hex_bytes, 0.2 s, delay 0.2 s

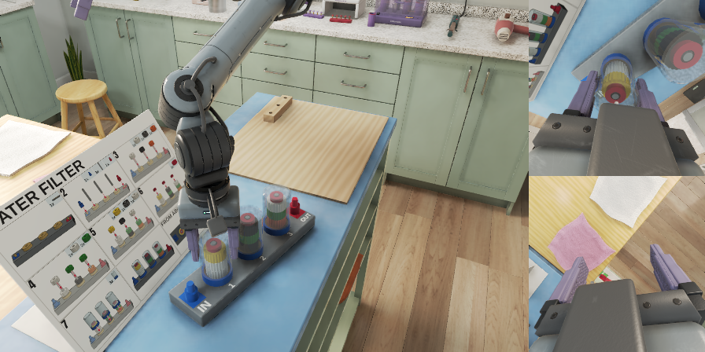R -470 286 1139, -44 88 -20, -42 0 91, 94. L -92 542 541, 0 100 0, 100 0 7, 55. Base. Camera 638, -1 58 82, 100 1 0

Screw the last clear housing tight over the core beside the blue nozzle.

8008008008008008000008038068037FA7F9D4285B800800800
